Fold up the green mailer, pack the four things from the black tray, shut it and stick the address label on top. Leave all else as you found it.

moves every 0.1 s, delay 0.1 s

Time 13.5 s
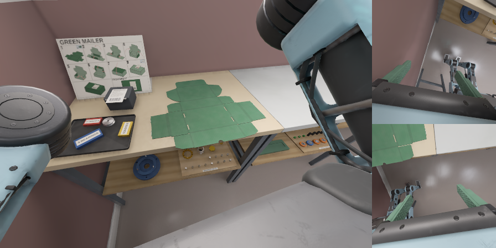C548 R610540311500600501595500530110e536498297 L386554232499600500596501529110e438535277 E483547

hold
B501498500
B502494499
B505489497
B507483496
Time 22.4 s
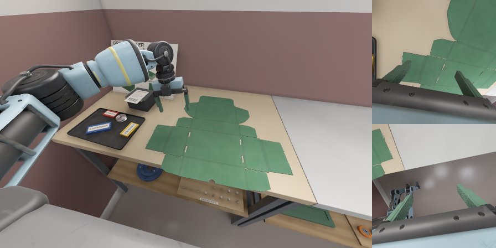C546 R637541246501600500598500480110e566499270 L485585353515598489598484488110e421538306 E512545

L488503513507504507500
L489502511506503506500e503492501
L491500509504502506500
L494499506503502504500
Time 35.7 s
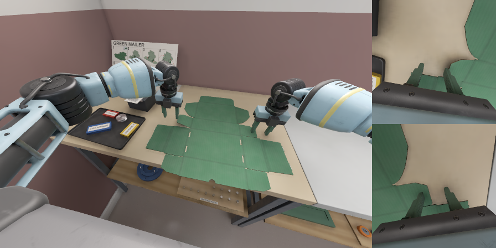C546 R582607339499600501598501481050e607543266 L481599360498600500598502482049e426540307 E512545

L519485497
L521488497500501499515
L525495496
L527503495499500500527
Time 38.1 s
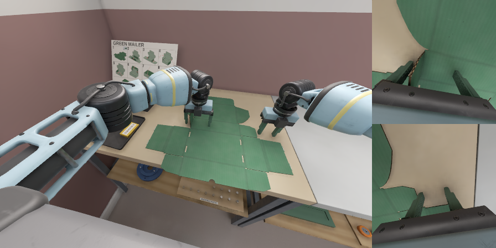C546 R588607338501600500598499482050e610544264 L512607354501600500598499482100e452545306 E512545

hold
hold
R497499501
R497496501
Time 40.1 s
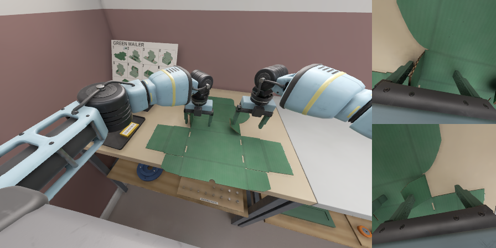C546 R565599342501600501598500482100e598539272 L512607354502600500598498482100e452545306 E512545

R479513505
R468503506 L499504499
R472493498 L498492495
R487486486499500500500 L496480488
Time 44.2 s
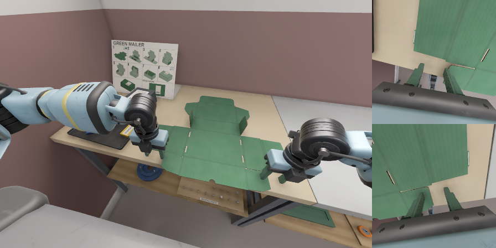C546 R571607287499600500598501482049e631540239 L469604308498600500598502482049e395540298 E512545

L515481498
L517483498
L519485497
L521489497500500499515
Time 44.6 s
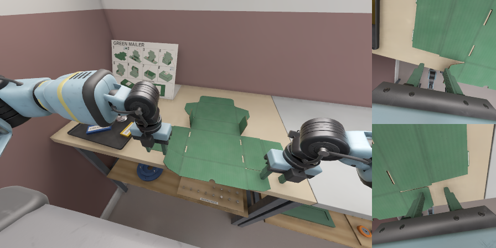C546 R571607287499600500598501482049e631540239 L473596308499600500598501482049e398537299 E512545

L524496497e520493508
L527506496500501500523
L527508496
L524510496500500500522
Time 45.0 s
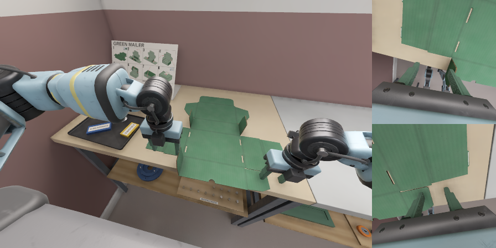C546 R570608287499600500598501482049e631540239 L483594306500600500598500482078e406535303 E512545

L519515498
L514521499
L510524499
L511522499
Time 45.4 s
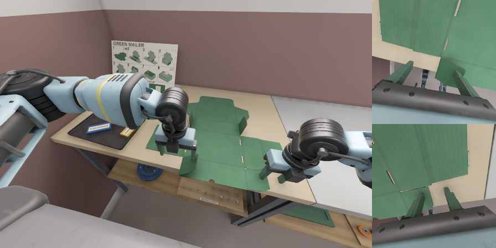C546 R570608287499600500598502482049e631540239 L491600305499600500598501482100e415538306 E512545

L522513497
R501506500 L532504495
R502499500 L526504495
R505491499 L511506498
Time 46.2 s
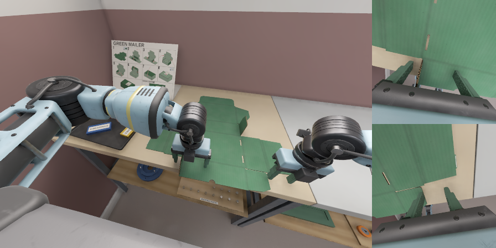C546 R578605286500600500598500482050e634540233 L503608303500600500598500482100e427542308 E512545

R501510501
R499507501
hold
hold
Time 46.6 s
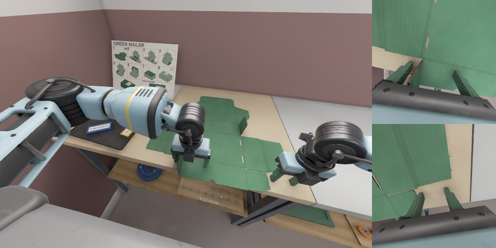C546 R579608286500600500598500482050e635541232 L503608303501600500598499482100e426543307 E512545

R496502501
R492501502
R490501502
R492501502
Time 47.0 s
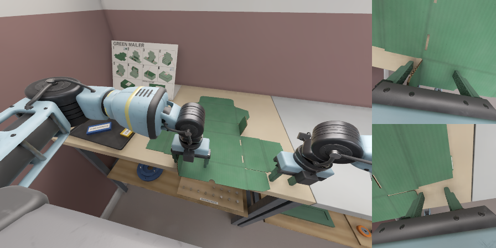C546 R578608286500600500598500482050e634541234 L502608303501600500598499482099e426543308 E512545

R495499501
R495496501
R494491501
R493486501
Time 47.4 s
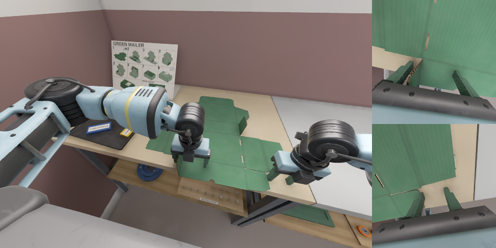C546 R577608286501600500598499482048e633541235 L502608303501600500598499482099e425543307 E512545

R491483502
R488482502
R485481503
R483483503
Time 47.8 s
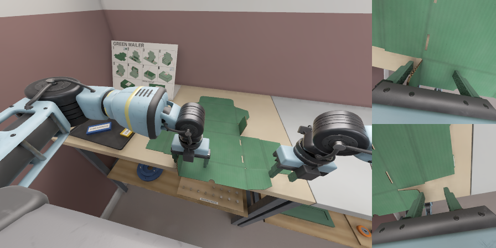C546 R575601287501600500598499482048e632538236 L502608303501600500598499482099e425543308 E512545

R481486504
R479489504500500501516e491492515
R476496505e489494518
R474505505500499501530e487498520
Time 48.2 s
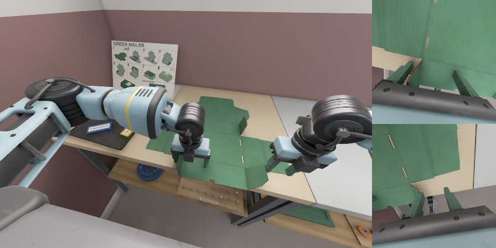C546 R568592288500600500598500481052e629534241 L502608303501600500598499482099e426543308 E512545

R475507506500499500500
R477509505500500500522
R481516504
R486522503
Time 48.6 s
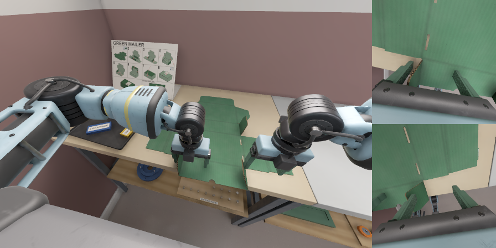C546 R557595289500600500598500482096e623534250 L502607303502600500598499482099e426542307 E512545

R491524502
R490521502
R479513504
R468502506e476498524 L500504500
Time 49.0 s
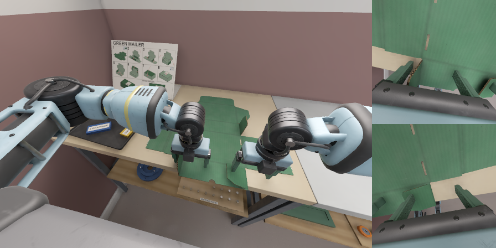C546 R552604290500600500598500482100e620539254 L502607303501600500598499482099e426542307 E512545

R476486504 L500493503
R492471501499500499485 L501481509
R503460493500500500500 L505477520
R506459484500500501460 L510484529e508489500
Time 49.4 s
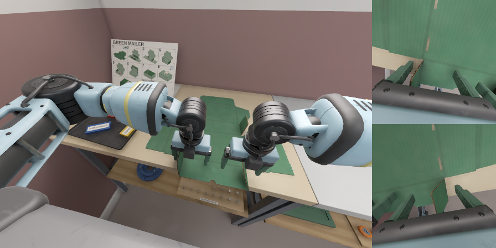C546 R543598291500600499598500482100e614535260 L503603304500600500598500482100e426540307 E512545

R508470478500500500461 L518492535
R509483474500500500460 L527497536
R510495471499500500460 L529500530
R510500472499500500460 L526500523
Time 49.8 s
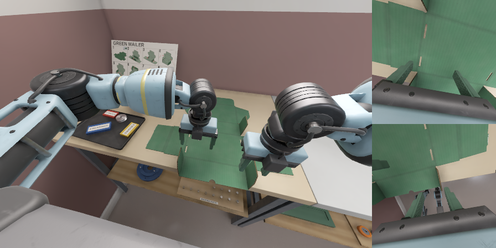C546 R546586283500600500598500482043e619529254 L510599319499600499598500482100e435538308 E512545

R506501482500500500471 L515500513
L505500504
hold
R500501501
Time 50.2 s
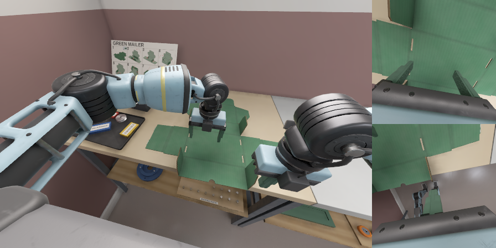C546 R549585275500600500598500482000e622529249 L517599325499600500598501482100e443539307 E512545

hold
hold
R500513501e499504502 L502514499
R501524503500500499500e499508504 L503527499500500499500
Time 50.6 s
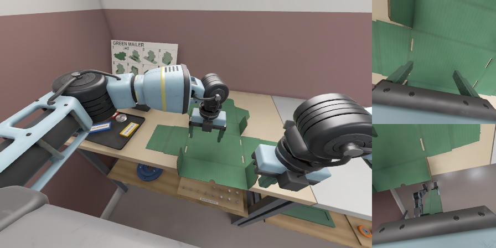C546 R549586275500600500598500482000e623529249 L517599325499600500598501482100e443539307 E512545

R501518502 L502525499
R501505502 L500515500
R501500505 L501509500
R502500510 L501512500
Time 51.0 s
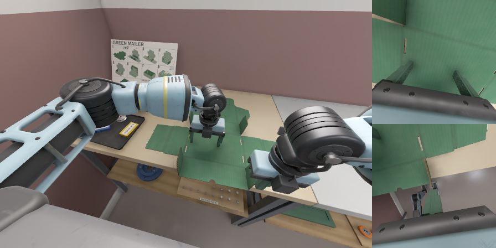C546 R549592276501600500598499482000e622531250 L518607325500600500598500482100e443543307 E512545

R503498515 L500513500
R504495518
R505492523
R506491528
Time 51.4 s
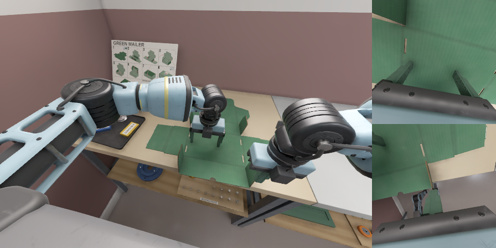C546 R550590281500600499598500482000e622531252 L518607325500600501598500482100e444543308 E512545

R506494531
R506497531
R507502531e494499507
R507505530e493500507
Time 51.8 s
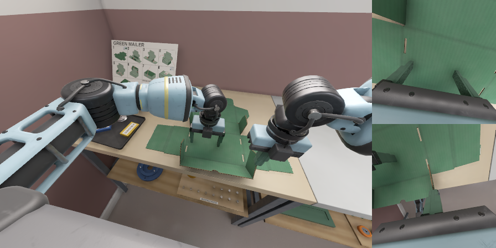C546 R552585292501600500598499482000e620530254 L518607325500600501598500482100e444543308 E512545

R506509528e493503508
R505511526
R505514523
R505516520
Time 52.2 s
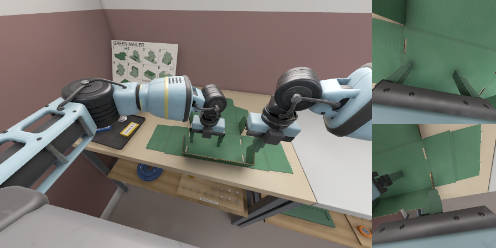C546 R554586304501600500598499482000e616531257 L518607325500600501598500482100e444543308 E512545

R504515513
R502510506
R501492504
R501475507
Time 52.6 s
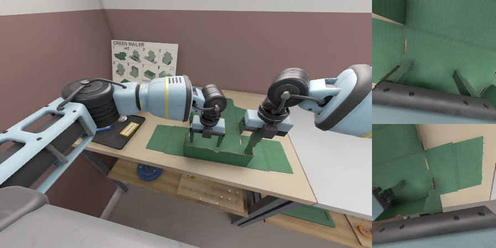C546 R556589310501600501598500482000e615532259 L518607325500600501598500482100e444543308 E512545

R504476522502500500500
R507489537504500500500
R510501550506500499500e482498515
R511506559507500499500
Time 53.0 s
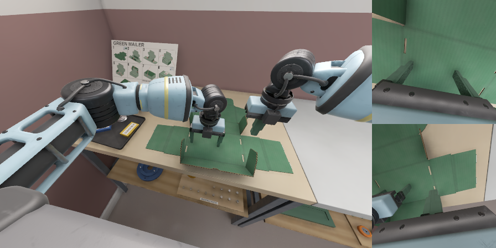C546 R558581321501600504598500482000e609529264 L518607325500600501598500482100e444543308 E512545

R512508562507500499500
R512510561507500498500
R511511553506500498500
R509512543505500499500
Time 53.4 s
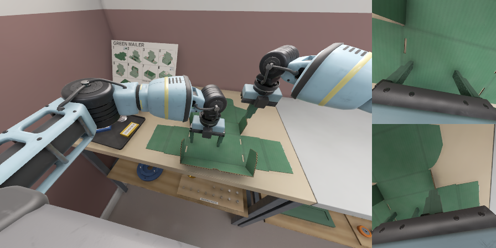C546 R562584347503599513598500482000e596533273 L518607325500600501598500482100e444544308 E512545

R505508526
R502503510
hold
hold
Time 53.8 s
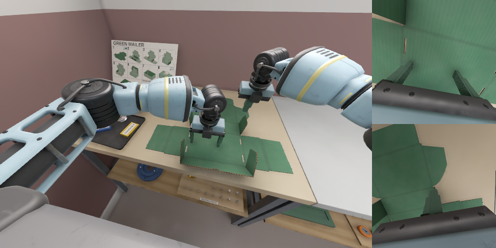C546 R564587355503599516598500482000e591535275 L518607325500600501598500482100e444544308 E512545

hold
hold
hold
R501502503
hold
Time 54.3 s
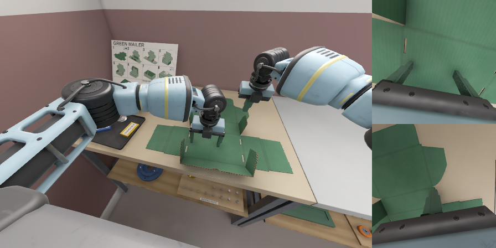C546 R564586356503599517598500482000e592535275 L518607325500600501598500482100e444544308 E512545

R500502502
hold
hold
R501511501500499500500
R501520500501498500500
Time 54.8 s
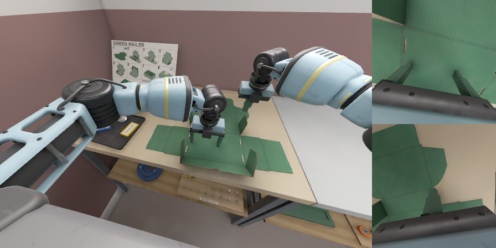C546 R564587356503599517598500482000e591535275 L518607325500600501598500482100e444544308 E512545

R500516496
R499505491500500500500
R498498488
R497496484
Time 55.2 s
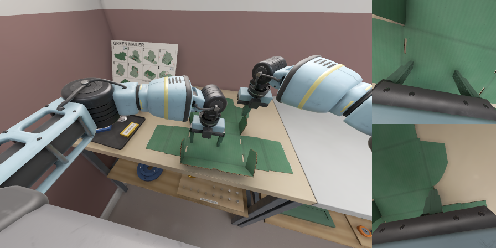C546 R564591353503598518599500483000e596536273 L518607325500600501598500482100e444544308 E512545

R495494479
R495493475
R495496472
R495500471e516494489
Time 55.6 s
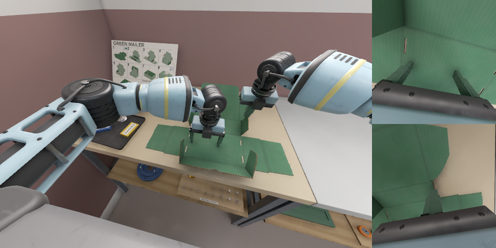C546 R562586345503598520599500483000e601534270 L518607325500600500598500482100e444544308 E512545

R495504471e514495490
R495508471
R495512473
R496515475
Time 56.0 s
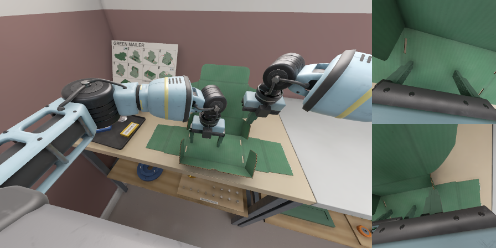C546 R560585333503598519599500483000e609531265 L518607325500600501598500482100e444544308 E512545

R497517478
R498518482
R499519488
R500519495
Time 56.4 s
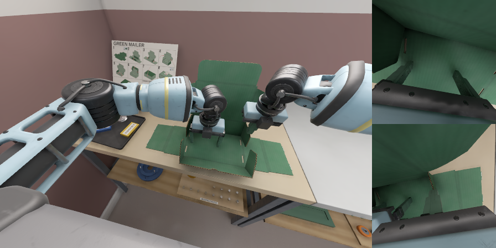C546 R558589323503598519599500483000e613532261 L518607325500600501598500482100e444544308 E512545

hold
R502514504
L501513500
hold
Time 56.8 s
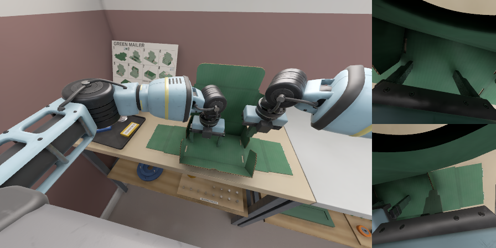C546 R558590322503598518599500483000e614533261 L518607326500600501598500482100e444544308 E512545

hold
L501488499498496500478
L500463496498491500460
R502512503 L498446495500485499464
L493449491500479499467
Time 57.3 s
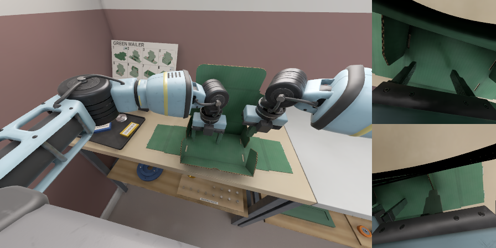C546 R558590322503598518599500483000e614533260 L518600324500600500599500488079e443540307 E512545

L488463487500467500500e484473498
L484476485499455500486
L480485484499450500500
L476490484499450501500
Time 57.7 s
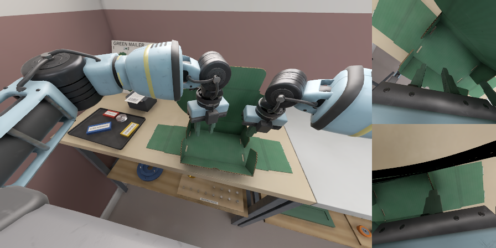C546 R558590322503598519599500483000e614533260 L513582318501600500593499536036e437529307 E512545

L471495485499449501500
L467502486499448500500e467491495
L473511492500460500500
L482519498500475500500
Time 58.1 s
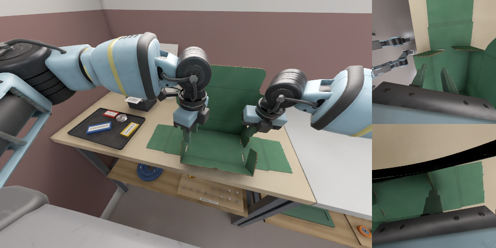C546 R558590322503598519599501483000e614533260 L501580311501600501541499591036e424525305 E512545

L493518506499488500500
L500511514499496501500
L504506519
L505505521
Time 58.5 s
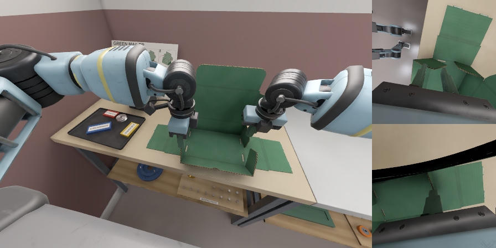C546 R558590322503598519599500483000e614533260 L496586312500600500518500598036e419527305 E512545

L505507521
L504508519
L504509517
L504510517
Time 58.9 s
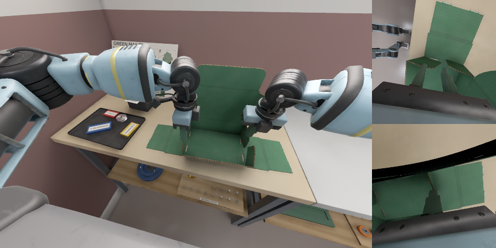C546 R558590322503598519599500483000e614533260 L497586320500600500518500598036e422528306 E512545

L504513518
L504517518500500500492
L503519513
L502518505
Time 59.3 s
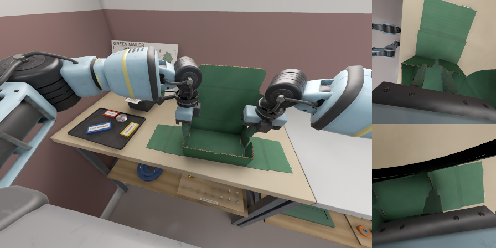C546 R558590322503598519599501483000e614533260 L499589328500600500518500598035e425531307 E512545

L500514501
hold
hold
R508498500
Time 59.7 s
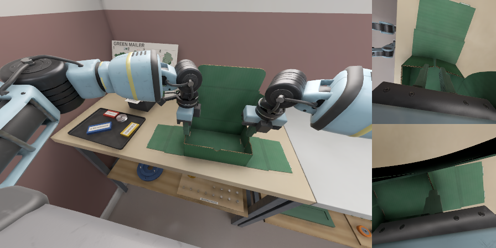C546 R558590322503598519599501483000e614533260 L499591329500600500518500598028e426532307 E512545

R516486497497500500500
R529484493495500501500
R540492489493500501500e519496480
R549500487492500501500e520500477
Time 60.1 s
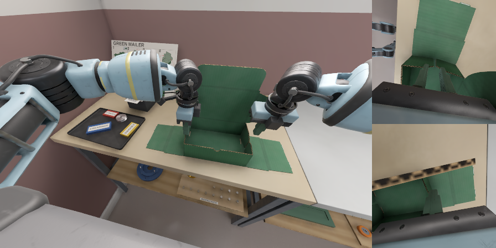C546 R565586320502599515599500483000e618532256 L499591329500600500518500598028e426532307 E512545

R553505486492500501500e520503476
R553511486492500501500
R550518488494500501500
R542530491496500501500
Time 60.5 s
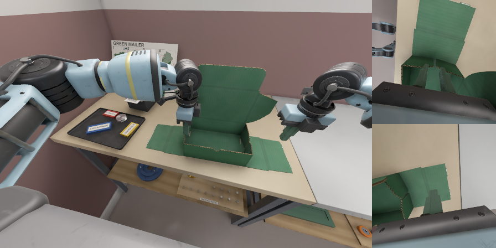C546 R587587314501600503599500483000e626533246 L499591329500600500518500598028e426532307 E512545

R531539495
R517538498
R506532500
R500523502
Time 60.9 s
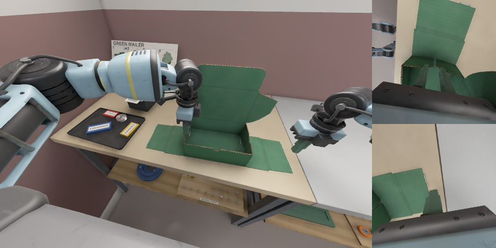C546 R601602311499600500599500483000e631540240 L499591329500600500518500598028e425532307 E512545

R499514502
R500507501
hold
hold
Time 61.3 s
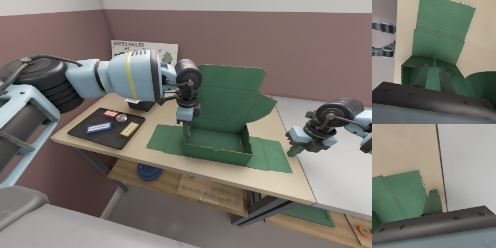C546 R601608311500600500599500484000e631542240 L499591329500600500518500598028e426532307 E512545

R495503501
R490503502e497497505
R488502502
R489502503
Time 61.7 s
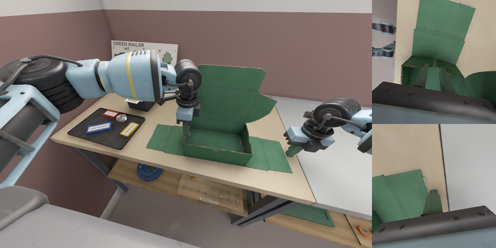C546 R599608311500600500599500483000e630542241 L499591329500600500518500598028e425532307 E512545

R493499502
R493495502501499504500
R492489503502499512500
R491486503504499521500
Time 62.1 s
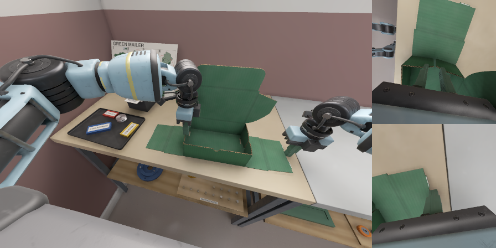C546 R598607311498600501599503483000e630541241 L499591329500600500518500598028e425532307 E512545

R490485503505500526500
R488485503505500527500
R486485504505500526500
R483485505504499525500
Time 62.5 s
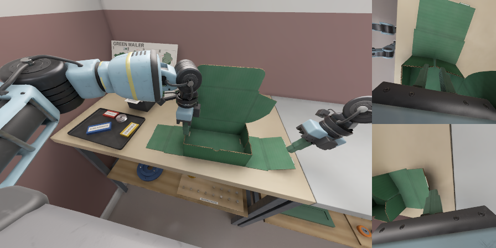C546 R595600312462592507591538485000e634544234 L499591329500600500518500598028e425532307 E512545

R480488505504499521500
R478493505503500516500
R474506506502500512500
R473519506500500508540e497508506
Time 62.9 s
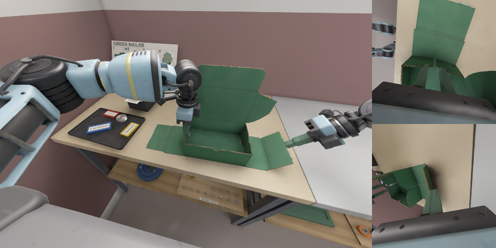C546 R589594313439578512577563488000e635548231 L499591329500600500518500598028e425532307 E512545

R480519505500500504540
R494504503501500502540
R499500501500500501540
hold
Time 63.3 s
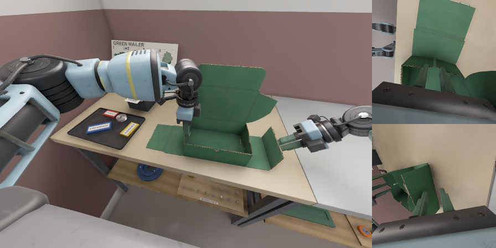C546 R583599314434574512573567488043e634550232 L499591329500600500519500598028e426532307 E512545

hold
hold
hold
R485504503502500511500
R471506506504500521500
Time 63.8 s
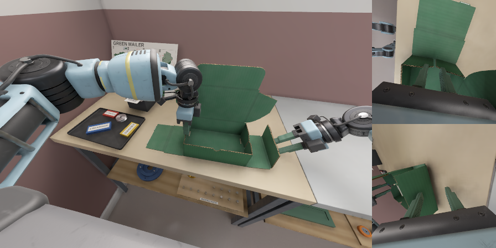C546 R583599314434574512573567488054e634550232 L499591329500600500519500598028e425532307 E512545

R470505506503500518500
R473499506502500509500
R477491505
R483481504
